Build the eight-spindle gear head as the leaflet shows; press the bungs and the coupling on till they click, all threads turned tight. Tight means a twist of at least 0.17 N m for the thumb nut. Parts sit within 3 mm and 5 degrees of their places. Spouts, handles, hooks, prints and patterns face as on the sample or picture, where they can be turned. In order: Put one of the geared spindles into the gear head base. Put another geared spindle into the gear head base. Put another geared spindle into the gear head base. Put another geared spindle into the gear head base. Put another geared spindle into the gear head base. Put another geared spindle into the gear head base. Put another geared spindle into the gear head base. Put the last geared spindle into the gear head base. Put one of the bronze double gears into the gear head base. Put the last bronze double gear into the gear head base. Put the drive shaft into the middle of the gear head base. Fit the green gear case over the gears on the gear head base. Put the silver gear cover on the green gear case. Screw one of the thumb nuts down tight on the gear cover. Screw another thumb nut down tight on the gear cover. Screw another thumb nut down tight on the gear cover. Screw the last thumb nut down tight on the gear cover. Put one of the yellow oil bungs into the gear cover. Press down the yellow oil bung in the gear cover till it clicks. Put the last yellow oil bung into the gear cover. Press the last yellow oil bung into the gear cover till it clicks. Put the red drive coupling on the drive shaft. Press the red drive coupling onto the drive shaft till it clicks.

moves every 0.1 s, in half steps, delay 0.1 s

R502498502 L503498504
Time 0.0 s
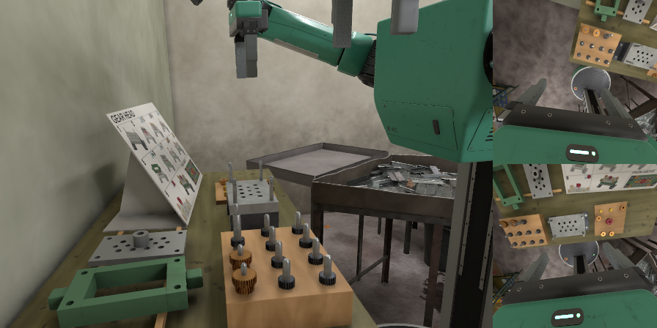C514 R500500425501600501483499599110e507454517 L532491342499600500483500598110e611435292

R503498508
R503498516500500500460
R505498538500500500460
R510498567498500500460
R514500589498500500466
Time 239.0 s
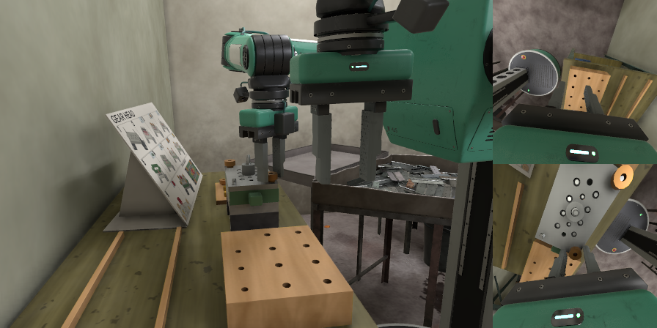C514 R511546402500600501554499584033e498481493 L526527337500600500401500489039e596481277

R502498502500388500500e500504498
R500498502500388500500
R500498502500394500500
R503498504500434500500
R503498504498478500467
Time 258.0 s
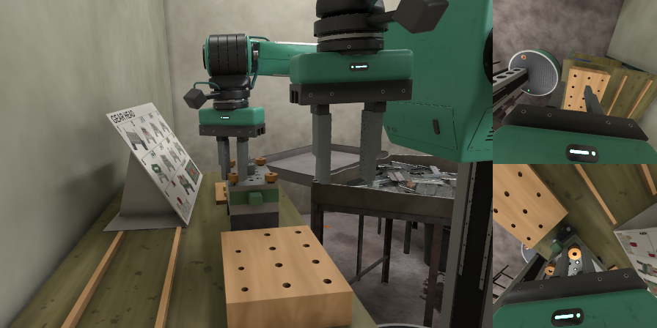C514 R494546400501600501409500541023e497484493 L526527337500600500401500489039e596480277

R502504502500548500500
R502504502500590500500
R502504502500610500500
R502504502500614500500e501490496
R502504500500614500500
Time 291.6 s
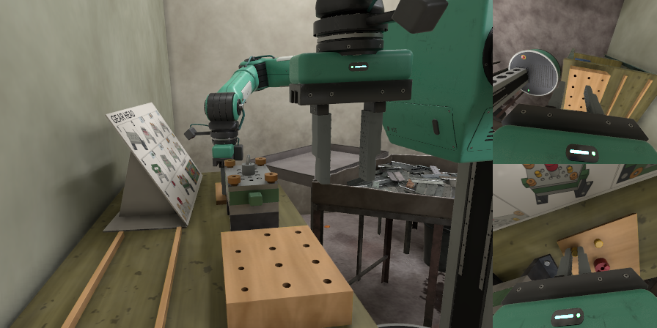C514 R486567457500600501507499600012e509493545 L526527337500600500401500489039e596481277

R506418491500498500500e499456496
R510416478
R516414454500496498500
R524414431500492498500
R530418416500490500500
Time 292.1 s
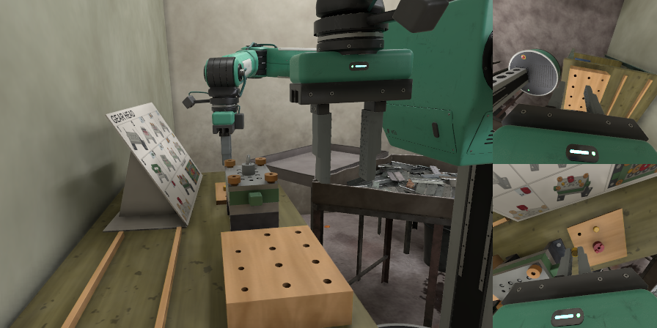C514 R489544447500600500503500600012e506481538 L526527338500600500401500489039e596482277

R533422409500490500500
R532440407500492500500
R532460407500492500500e478474408
R532482407500490500500e481482406
R531500409498490500500e486496407
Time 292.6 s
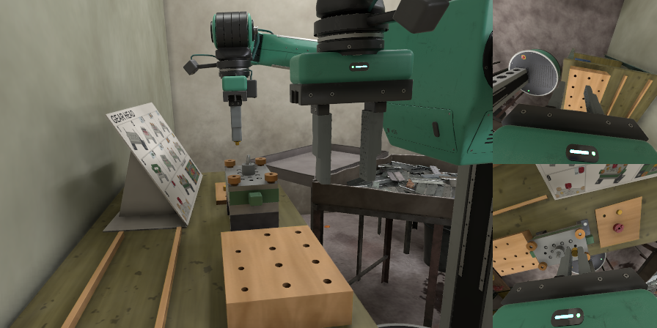C514 R497530420500600501494499600012e500473513 L526527337500600500401500489039e596480277

R527526422498492500500e490512419
R522542439498494500500
R514550465498496500500
R506548487
R502532498
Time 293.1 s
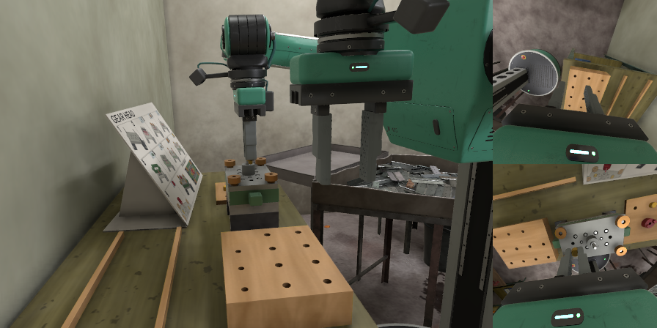C514 R502540406500600501489499599012e498478498 L526527337500600500401500489039e596481277

R502516502
R502504502
hold
hold
hold
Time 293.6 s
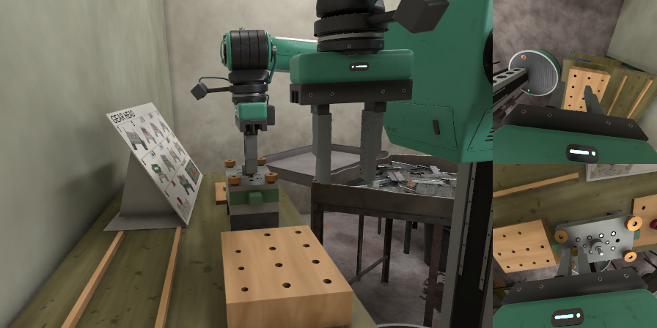C514 R502543406500600500489500599012e498479498 L526527337500600500401500489039e596481277

hold
hold
hold
R501498504
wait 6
R502502502
R502506502500500502500
R502508502
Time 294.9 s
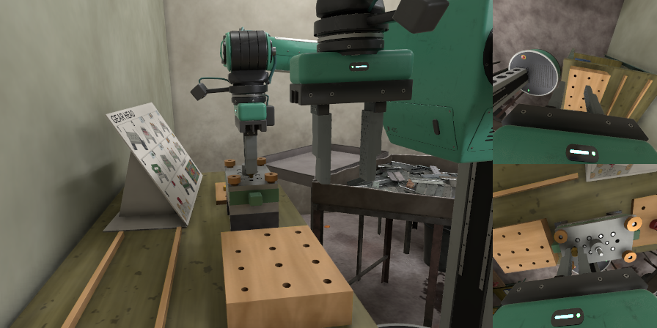C514 R501544406499600501489499599012e498479498 L526527337500600500401500489039e596481277

R502508502
R502508502
R502510502
hold
hold
hold
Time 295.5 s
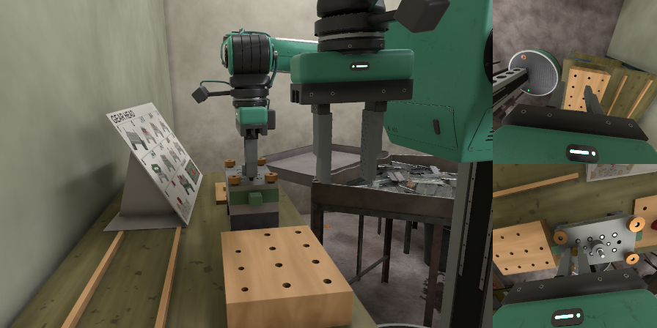C514 R502545406499600501489499599012e498480498 L526527337500600500401500489039e596481277

hold
hold
R501504504
R501500504500500500511
R501498504
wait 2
R502496502
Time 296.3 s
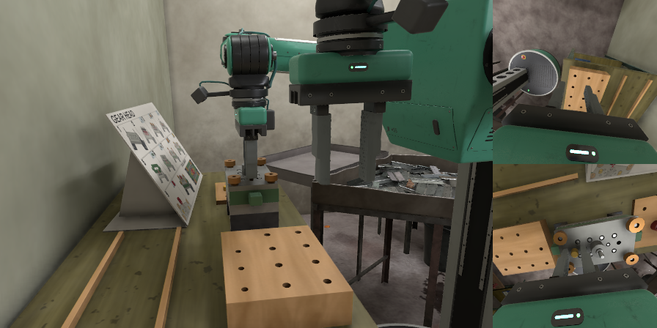C514 R501545406499600501489499599023e498480498 L526527337500600500401500489039e596481277

R502490502
R502486502
R500486502
R500488502
hold
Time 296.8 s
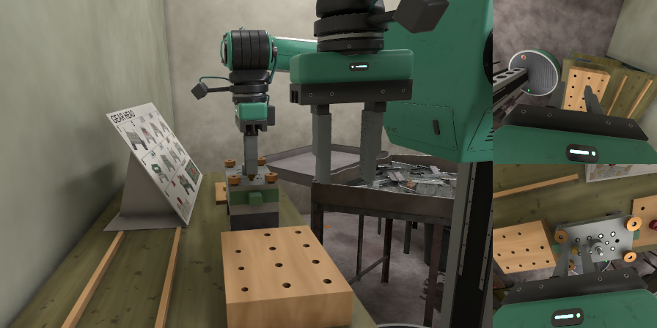C514 R501543406499600501489499599023e498479498 L526527337500600500401500489039e596481277

hold
R503498504500500500477
hold
hold
R500498502
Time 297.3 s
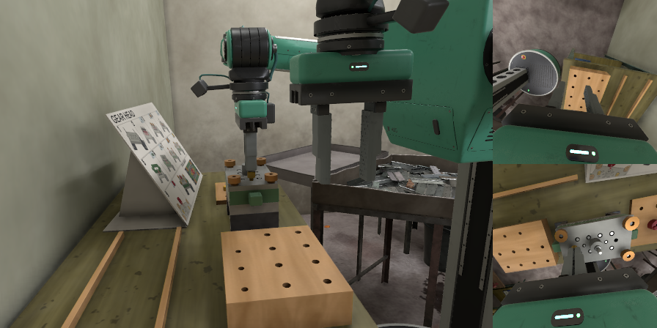C514 R501542406499600501489499599000e498479498 L526527337500600500401500489039e596481277

hold
R502504502
R502512502
R502516502
R501518504
R501526504
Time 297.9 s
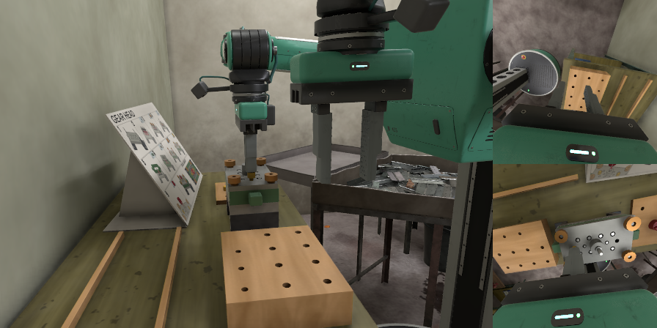C514 R501543406499600500489499599000e498479498 L527527337500600500401500489039e596481277

R501532504
R500538502
R501542504
R501542504
R501536504
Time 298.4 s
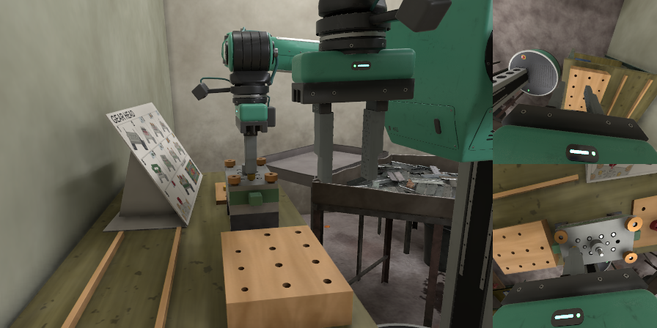C514 R501545406498600500489500599000e498480498 L527527338500600500401500489039e596481277

R503524504
R503514504
R502504502
R502496502
R502494502
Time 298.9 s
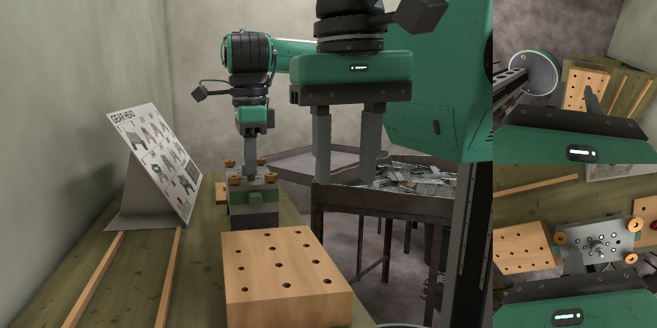C514 R501545406500600501489499599000e498480498 L526528337500600500401500489039e596481277

R503496504500500500523
hold
hold
hold
R502500502
